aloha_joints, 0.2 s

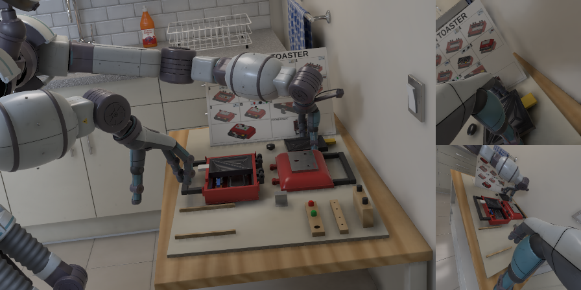R joints 94 93 -69 132 91 -50 -4, 519 -345 179, 0 0 -100, 74 67 0, 112, tips 21 -8 153, 30 124 155, 6 125 155. L joints 102 18 -81 52 45 -107 123, 924 226 30, 0 1 -100, 5 -100 -1, 109, tips 21 8 153, 30 -121 155, 6 -121 155. Torso joints 434. Base. Camera 740 -1639 754, -6 93 -35, 99 2 -11
[1.788, 0.311, -1.406, 0.915, 0.787, -1.867, 2.155, 0.91, 0.021, 0.008, 0.153, 0.030, -0.121, 0.155, 0.006, -0.121, 0.155, 1.636, 1.625, -1.205, 2.309, 1.596, -0.875, -0.069, 0.95, 0.021, -0.008, 0.153, 0.030, 0.124, 0.155, 0.006, 0.125, 0.155, 0.434, 0.000, 0.000, 0.000]

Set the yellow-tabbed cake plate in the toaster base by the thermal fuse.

[1.788, 0.310, -1.407, 0.915, 0.787, -1.868, 2.155, 0.74, 0.022, -0.030, 0.157, 0.029, -0.096, 0.157, 0.006, -0.109, 0.155, 1.636, 1.625, -1.205, 2.309, 1.596, -0.875, -0.068, 0.94, 0.021, -0.008, 0.153, 0.030, 0.124, 0.155, 0.006, 0.125, 0.155, 0.434, 0.000, 0.000, 0.000]
